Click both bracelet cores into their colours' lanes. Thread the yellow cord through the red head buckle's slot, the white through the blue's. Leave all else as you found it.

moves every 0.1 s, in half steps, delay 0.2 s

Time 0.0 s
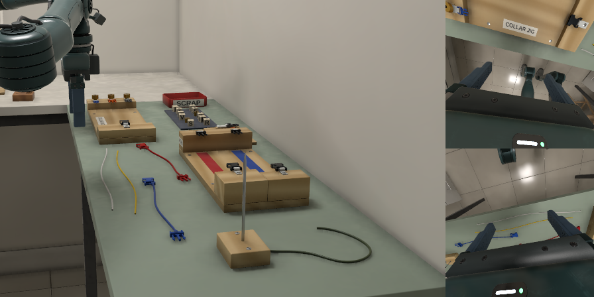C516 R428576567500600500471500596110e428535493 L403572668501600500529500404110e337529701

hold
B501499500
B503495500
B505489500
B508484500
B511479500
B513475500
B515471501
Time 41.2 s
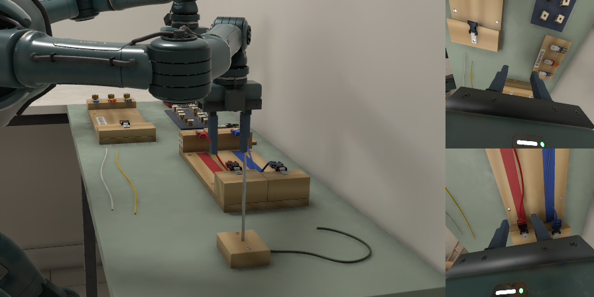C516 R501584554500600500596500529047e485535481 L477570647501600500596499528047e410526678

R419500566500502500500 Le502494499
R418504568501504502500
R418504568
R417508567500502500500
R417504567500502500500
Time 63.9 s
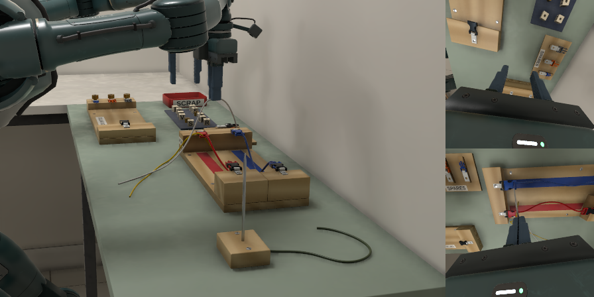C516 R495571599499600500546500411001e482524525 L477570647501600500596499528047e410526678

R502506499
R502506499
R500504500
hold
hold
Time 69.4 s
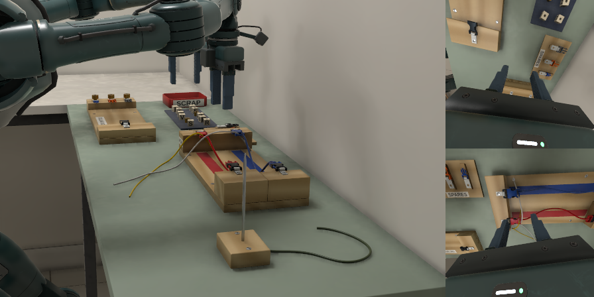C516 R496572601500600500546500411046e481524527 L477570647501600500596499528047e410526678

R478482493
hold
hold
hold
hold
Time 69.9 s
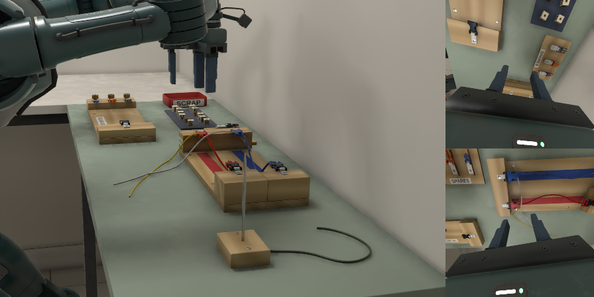C516 R489566599500600500546500411046e482522525 L477570647501600500596499528047e410526678

hold
hold
hold
hold
hold
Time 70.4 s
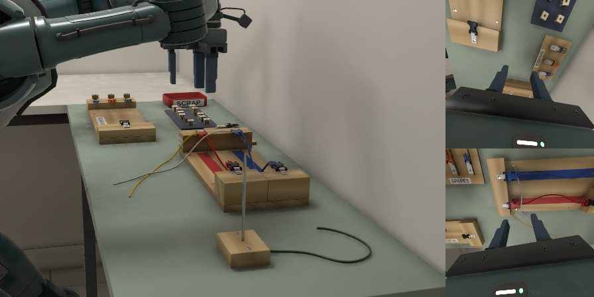C516 R489566599499600500546500411046e482522525 L477570647501600500596499528047e410526678

hold
hold
hold
hold
hold
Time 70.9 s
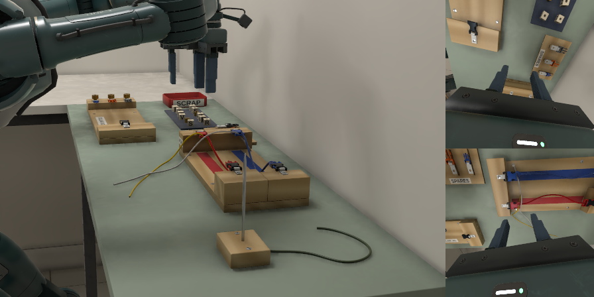C516 R489566599499600500546500411046e482522525 L477570647501600500596499528047e410526678

done
